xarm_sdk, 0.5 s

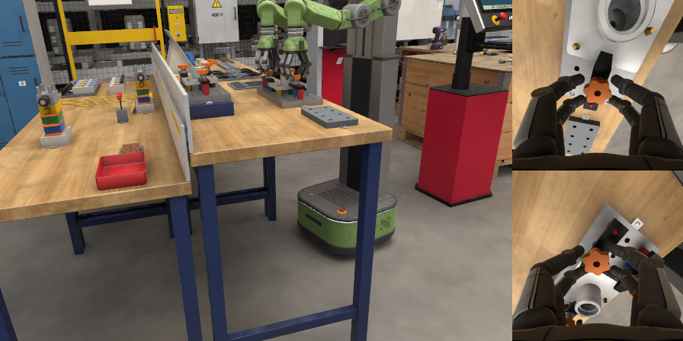R 487 -2 987, 0 0 -100, -92 -39 0, 37, tips 18 -26 146, 18 27 147, -18 27 147, -18 -26 147. L 490 205 987, 1 0 -100, -100 0 -1, 38, tips 18 27 147, 18 -27 147, -18 -27 147, -18 27 147. Base. Camera 1422 1514 1225, -46 -81 -37, -86 50 -4
right.set_servo_cartesian([486.6, -1.9, 986.9, 179.9, -0.2, -67.0])
right.set_gripper_position(249)
right.move_thumb(18.5, -26.4, 146.3)
right.move_index(18.4, 26.5, 146.9)
right.move_middle(-18.4, 26.7, 146.8)
right.move_ring(-18.4, -26.3, 146.7)
left.set_servo_cartesian([489.5, 205.2, 986.8, -179.7, 0.0, -90.3])
left.set_gripper_position(254)
left.move_thumb(18.3, 26.6, 146.8)
left.move_index(18.4, -27.1, 147.0)
left.move_middle(-18.4, -26.7, 146.7)
left.move_ring(-18.4, 26.7, 147.1)
base.move(0.0, 0.0, 0.0)

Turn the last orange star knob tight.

right.set_servo_cartesian([487.0, -1.8, 986.9, 180.0, 0.0, -7.1])
right.set_gripper_position(140)
right.move_thumb(18.4, -17.7, 145.8)
right.move_index(18.4, 15.7, 144.9)
right.move_middle(-18.4, 15.4, 144.8)
right.move_ring(-18.4, -15.5, 144.7)
left.set_servo_cartesian([489.8, 205.1, 987.2, -180.1, -0.4, -30.4])
left.set_gripper_position(154)
left.move_thumb(18.3, 17.4, 144.9)
left.move_index(18.4, -16.4, 144.0)
left.move_middle(-18.4, -16.4, 144.2)
left.move_ring(-18.4, 16.1, 144.1)
base.move(-0.1, -0.1, 0.0)
